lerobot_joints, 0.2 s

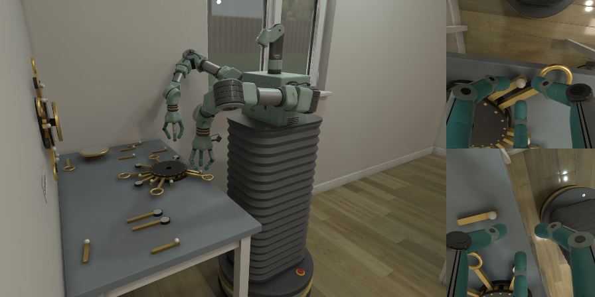R joints -38 119 11 123 -102 62 74, 362 -403 922, 0 0 -100, -68 74 0, 42, tips 0 -29 147, 25 15 146, -25 14 146. L joints 100 5 -115 113 -114 73 -147, 382 -42 893, 5 -5 -100, -58 81 -7, 33, tips 0 25 147, 21 -12 146, -21 -12 147. Torso joints 378. Base. Camera 893 987 1404, -49 -80 -35, -86 52 1
{"right_j1.pos": -38.2, "right_j2.pos": 118.9, "right_j3.pos": 11.1, "right_j4.pos": 122.6, "right_j5.pos": -102.1, "right_j6.pos": 61.5, "right_j7.pos": 74.5, "right_grip.pos": 30, "right_thumb_x.pos": 0.0, "right_thumb_y.pos": -28.9, "right_thumb_z.pos": 146.6, "right_index_x.pos": 25.0, "right_index_y.pos": 14.8, "right_index_z.pos": 146.3, "right_middle_x.pos": -25.2, "right_middle_y.pos": 14.3, "right_middle_z.pos": 146.3, "left_j1.pos": 99.7, "left_j2.pos": 5.1, "left_j3.pos": -115.0, "left_j4.pos": 112.6, "left_j5.pos": -114.5, "left_j6.pos": 72.8, "left_j7.pos": -147.1, "left_grip.pos": 23, "left_thumb_x.pos": 0.0, "left_thumb_y.pos": 24.7, "left_thumb_z.pos": 146.7, "left_index_x.pos": 21.0, "left_index_y.pos": -12.2, "left_index_z.pos": 146.2, "left_middle_x.pos": -21.0, "left_middle_y.pos": -12.0, "left_middle_z.pos": 146.7, "t1.pos": 378.3, "forward.pos": 0.0, "left.pos": 0.0, "turn_left.pos": 0.0}

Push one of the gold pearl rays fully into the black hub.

{"right_j1.pos": -38.2, "right_j2.pos": 118.9, "right_j3.pos": 11.1, "right_j4.pos": 122.5, "right_j5.pos": -102.1, "right_j6.pos": 61.5, "right_j7.pos": 74.4, "right_grip.pos": 30, "right_thumb_x.pos": 0.0, "right_thumb_y.pos": -29.6, "right_thumb_z.pos": 146.8, "right_index_x.pos": 24.3, "right_index_y.pos": 15.2, "right_index_z.pos": 146.3, "right_middle_x.pos": -25.3, "right_middle_y.pos": 14.4, "right_middle_z.pos": 146.2, "left_j1.pos": 98.1, "left_j2.pos": 4.5, "left_j3.pos": -115.9, "left_j4.pos": 111.4, "left_j5.pos": -115.1, "left_j6.pos": 71.9, "left_j7.pos": -147.5, "left_grip.pos": 18, "left_thumb_x.pos": 0.0, "left_thumb_y.pos": 20.1, "left_thumb_z.pos": 145.8, "left_index_x.pos": 17.9, "left_index_y.pos": -10.7, "left_index_z.pos": 145.3, "left_middle_x.pos": -17.2, "left_middle_y.pos": -9.9, "left_middle_z.pos": 145.3, "t1.pos": 378.2, "forward.pos": 0.0, "left.pos": 0.0, "turn_left.pos": 0.0}
